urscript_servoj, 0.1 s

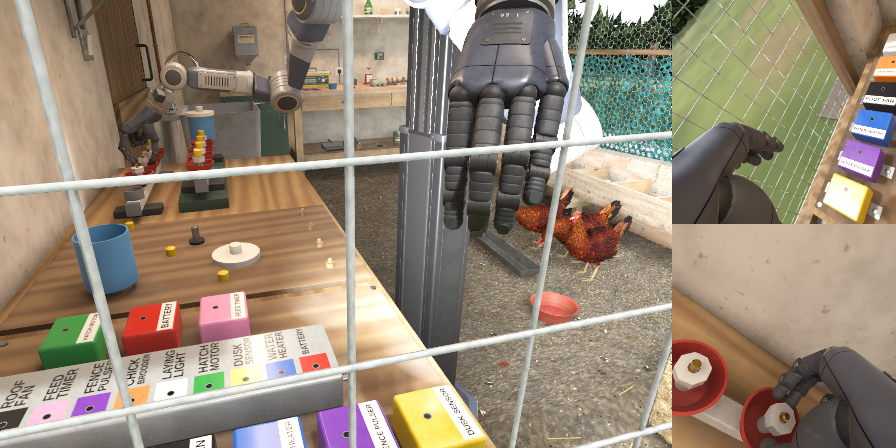R joints 81 44 -69 81 38 -61 5, 496 -486 952, -1 0 -100, 96 -29 -1, 37, tips 15 21 124, 24 72 125, 6 73 125, -10 40 63, -22 40 58. L joints 100 45 -48 109 38 -96 10, 322 551 1110, 0 0 -100, -77 -64 0, 96, tips 15 12 123, 21 -106 124, 4 -106 125, -13 -107 122, -28 -104 102. Torso joints 705. Base. Camera 579 801 1221, -43 -82 -38, -88 47 -2
servoj([1.4207, 0.7759, -1.2103, 1.4143, 0.6680, -1.0670, 0.0798]) # right
rq_move(157) # right
set_thumb([0.015, 0.021, 0.124]) # right
set_index([0.024, 0.072, 0.125]) # right
set_middle([0.006, 0.073, 0.125]) # right
set_ring([-0.010, 0.040, 0.063]) # right
set_little([-0.022, 0.040, 0.058]) # right
servoj([1.7486, 0.7883, -0.8408, 1.9068, 0.6655, -1.6838, 0.1675]) # left
rq_move(0) # left
set_thumb([0.015, 0.012, 0.123]) # left
set_index([0.021, -0.106, 0.124]) # left
set_middle([0.004, -0.106, 0.125]) # left
set_ring([-0.013, -0.107, 0.122]) # left
set_little([-0.028, -0.104, 0.102]) # left
set_torso([0.705])
set_base([0.000, 0.000, 0.0000])

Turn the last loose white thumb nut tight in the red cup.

servoj([1.4116, 0.8749, -1.1961, 1.2541, 1.1006, -1.0623, -0.5156]) # right
set_thumb([0.015, 0.020, 0.124]) # right
set_ring([-0.010, 0.040, 0.064]) # right
servoj([1.7480, 0.7883, -0.8414, 1.9064, 0.6646, -1.6832, 0.1679]) # left
set_base([0.000, 0.000, -0.0003])
